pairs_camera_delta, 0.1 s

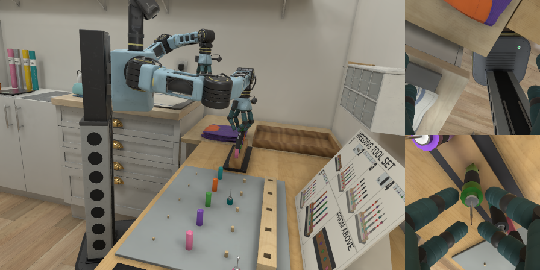R 158 -30 1220, -7 95 29, 66 26 -70, 23, tips 18 -20 131, 19 19 131, -19 13 128, -19 -13 128. L 4 -285 1493, -7 95 29, 21 30 -93, 112, tips 19 66 131, 19 -66 131, -19 -66 131, -19 66 131. Base. Camera 466, 6 -95 -29

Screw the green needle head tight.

R: position x=+11 y=+2 z=-5 rotation rx=+2.6 ry=-37.7 rz=-11.6 grip=+1 thumb thumb_x=+0 thumb_y=-1 thumb_z=+0 index index_x=+0 index_y=+1 index_z=+0 middle middle_x=+0 middle_y=+7 middle_z=+2 ring ring_x=+0 ring_y=-6 ring_z=+2 | L: position x=+0 y=+0 z=+0 rotation rx=+0.1 ry=+0.0 rz=+0.0 | base forward=+0 left=+0 turn_left=+0.0
